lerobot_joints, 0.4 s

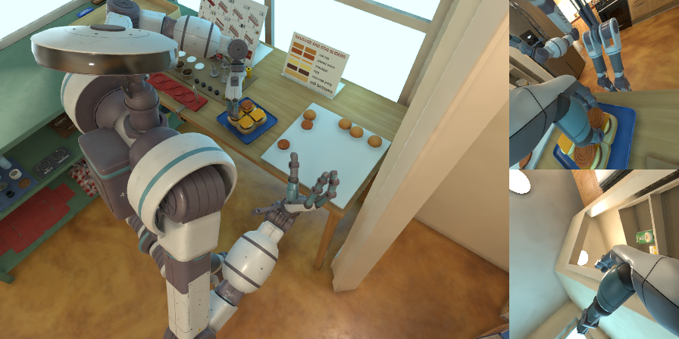R joints -19 18 -1 135 38 63 50, 326 -288 1249, 48 34 81, -7 -91 42, 119, tips 21 -14 152, 30 130 154, 6 130 154. L joints 88 64 -100 105 117 -74 -101, 478 292 917, -1 -1 -100, 68 73 -1, 45, tips 21 -23 153, 34 -89 154, 9 -89 155. Torso joints 548. Base. Camera -79 -601 1998, 32 45 -83, 77 -64 -5
{"right_j1.pos": -19.4, "right_j2.pos": 18.0, "right_j3.pos": -1.2, "right_j4.pos": 135.4, "right_j5.pos": 38.1, "right_j6.pos": 63.1, "right_j7.pos": 50.0, "right_grip.pos": 100, "right_thumb_x.pos": 21.4, "right_thumb_y.pos": -13.6, "right_thumb_z.pos": 151.9, "right_index_x.pos": 29.9, "right_index_y.pos": 129.7, "right_index_z.pos": 153.6, "right_middle_x.pos": 5.8, "right_middle_y.pos": 130.3, "right_middle_z.pos": 154.5, "left_j1.pos": 87.7, "left_j2.pos": 63.9, "left_j3.pos": -100.2, "left_j4.pos": 105.4, "left_j5.pos": 117.0, "left_j6.pos": -73.6, "left_j7.pos": -101.5, "left_grip.pos": 38, "left_thumb_x.pos": 21.4, "left_thumb_y.pos": -23.5, "left_thumb_z.pos": 153.1, "left_index_x.pos": 34.0, "left_index_y.pos": -89.0, "left_index_z.pos": 154.3, "left_middle_x.pos": 9.0, "left_middle_y.pos": -89.5, "left_middle_z.pos": 154.6, "t1.pos": 548.0, "forward.pos": 0.0, "left.pos": 0.0, "turn_left.pos": 0.0}

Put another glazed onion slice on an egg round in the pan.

{"right_j1.pos": -19.4, "right_j2.pos": 18.0, "right_j3.pos": -1.2, "right_j4.pos": 135.4, "right_j5.pos": 38.1, "right_j6.pos": 63.1, "right_j7.pos": 50.0, "right_grip.pos": 100, "right_thumb_x.pos": 21.2, "right_thumb_y.pos": -13.5, "right_thumb_z.pos": 151.9, "right_index_x.pos": 30.0, "right_index_y.pos": 129.5, "right_index_z.pos": 153.6, "right_middle_x.pos": 5.7, "right_middle_y.pos": 130.2, "right_middle_z.pos": 154.5, "left_j1.pos": 87.0, "left_j2.pos": 63.7, "left_j3.pos": -100.3, "left_j4.pos": 104.9, "left_j5.pos": 116.6, "left_j6.pos": -73.0, "left_j7.pos": -102.0, "left_grip.pos": 26, "left_thumb_x.pos": 21.5, "left_thumb_y.pos": -26.3, "left_thumb_z.pos": 152.7, "left_index_x.pos": 33.8, "left_index_y.pos": -87.5, "left_index_z.pos": 154.0, "left_middle_x.pos": 8.9, "left_middle_y.pos": -88.2, "left_middle_z.pos": 153.7, "t1.pos": 548.1, "forward.pos": -0.1, "left.pos": 0.0, "turn_left.pos": 0.0}
